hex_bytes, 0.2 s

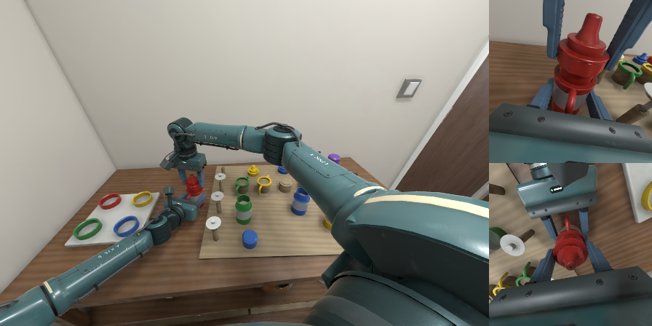R -191 399 464, -1 100 0, -98 -1 21, 57. L -192 468 464, 22 30 93, 97 1 -24, 56. Base. Head -35 34. Camera 1333, 0 56 83, 100 0 0

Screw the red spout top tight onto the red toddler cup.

8087FB83A800800800925800800800800800800929800800800800800
